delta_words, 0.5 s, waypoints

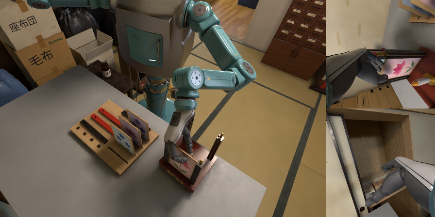R -507 210 622, -14 45 -88, -93 -36 -4, 96, tips 15 -12 123, 21 106 124, 4 106 125. L 83 510 251, 43 81 -39, 68 0 74, 18, tips 15 -30 124, 24 -63 126, 6 -63 125. Base. Camera 690, 2 77 64, 100 -3 0

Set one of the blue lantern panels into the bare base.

R right 0 L left 36 up 43 near 1 tipaway 1 open 1t500500500i500500500m500500500
